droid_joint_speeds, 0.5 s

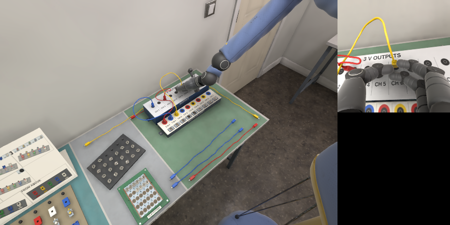R joints 76 85 -123 111 -10 -49 -130, 611 -709 96, 56 -40 -73, -71 -68 -18, 0, tips 0 -12 160, 15 15 162, -15 -1 156. Torso joints 894. Base. Camera 494 119 921, 15 -60 -79, -98 -20 -4

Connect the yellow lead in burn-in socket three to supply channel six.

[-0.02, -0.01, -0.01, -0.01, 0.03, 0.00, 0.00, 1.00, 0.000, 0.000, 0.000, 0.000, 0.000, 0.000, 0.000, 0.000, 0.000, 0.000, 0.000, 0.000, 0.000]
